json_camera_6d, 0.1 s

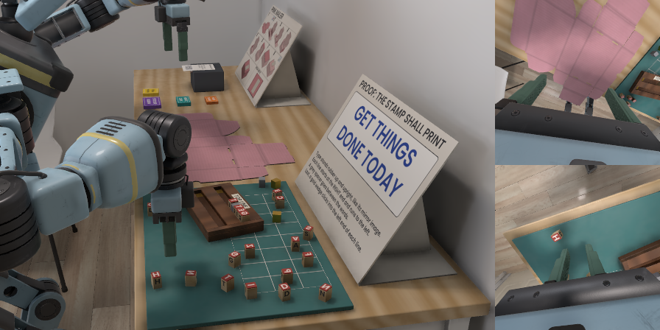R -136 138 1019, 0 90 43, -11 -42 90, 30. L -184 -291 1477, -1 91 41, 42 38 -83, 110. Base. Camera 620, 1 -91 -41
{"right": {"position": [-0.136, 0.138, 1.019], "rotation": [-0.994, 0.045, -0.097, -0.107, -0.423, 0.900], "gripper": 0.030}, "left": {"position": [-0.184, -0.291, 1.477], "rotation": [0.909, -0.167, 0.381, 0.417, 0.377, -0.827], "gripper": 0.110}, "base": [0.000, 0.000, 0.000]}

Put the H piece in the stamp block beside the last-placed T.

{"right": {"position": [-0.151, 0.160, 0.994], "rotation": [-0.951, 0.129, -0.280, -0.308, -0.407, 0.860], "gripper": 0.030}, "left": {"position": [-0.184, -0.291, 1.477], "rotation": [0.909, -0.168, 0.381, 0.417, 0.378, -0.827], "gripper": 0.110}, "base": [0.000, 0.000, 0.000]}
